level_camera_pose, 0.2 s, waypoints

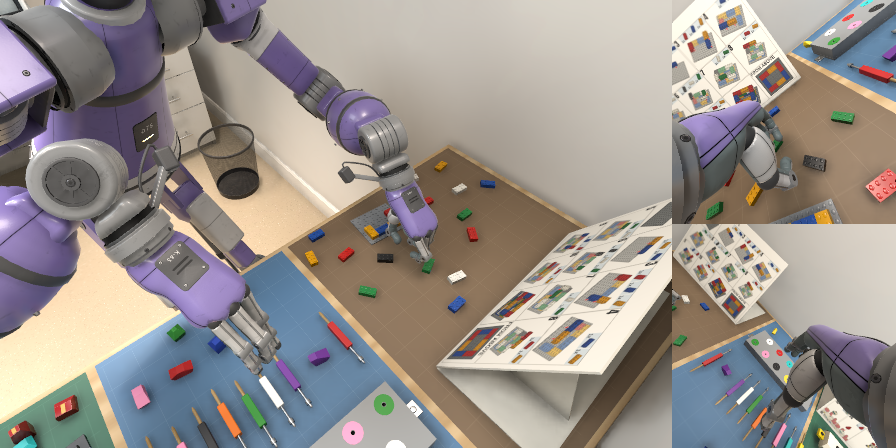R -140 430 231, 0 100 0, 85 0 -52, 96, tips 15 -12 123, 21 106 124, 4 106 125, -13 107 122. L 113 622 482, -1 100 0, -59 -1 81, 17, tips 17 -24 106, 17 -69 108, 7 -44 75, -10 -40 66. Base. Camera 655, -3 75 67, 100 4 0
R465607308500600500585500448096t500500500i500500500m500500500r500500500 L528656370499600500441499581017t500500500i500500500m500500500r500500500 B500500500

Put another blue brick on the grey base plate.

R465608308500600500585500448096 L538656359500600500438500578017t500499500i500500499
